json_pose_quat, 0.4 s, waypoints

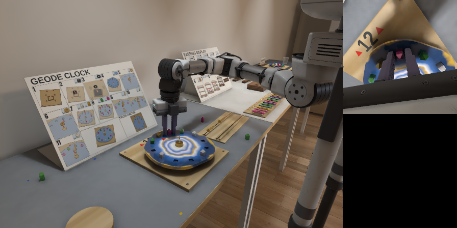R 553 314 58, 1 0 -100, -30 -95 0, 22. Base. Camera -14 777 426, 71 -59 -38, -64 -77 1
{"arm": {"position": [0.553, 0.314, 0.058], "rotation": [0.000, -0.988, 0.154, -0.005], "gripper": 0.022}, "base": [0.000, 0.000, 0.000]}

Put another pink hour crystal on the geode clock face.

{"arm": {"position": [0.559, 0.308, 0.085], "rotation": [0.000, -0.987, 0.158, -0.005], "gripper": 0.028}}
